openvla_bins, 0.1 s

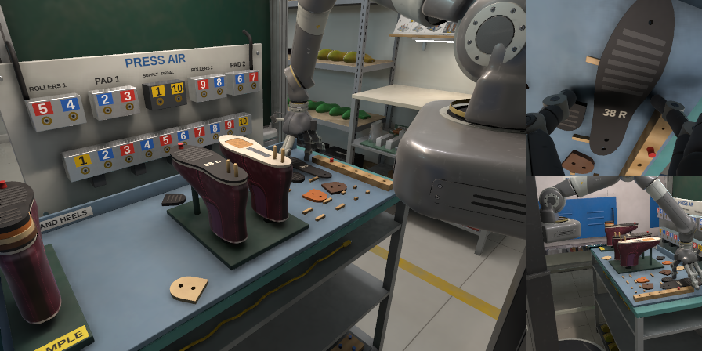R 115 -47 1142, 2 91 41, 59 -34 73, 109, tips 0 -68 176, 30 125 157, 0 65 178, -30 125 157. Base. Camera 479, -2 -91 -42

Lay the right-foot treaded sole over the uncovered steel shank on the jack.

128 128 127 128 126 127 181 128 128 128 128 128 128 128 128 128 128 128 128 128 128 128
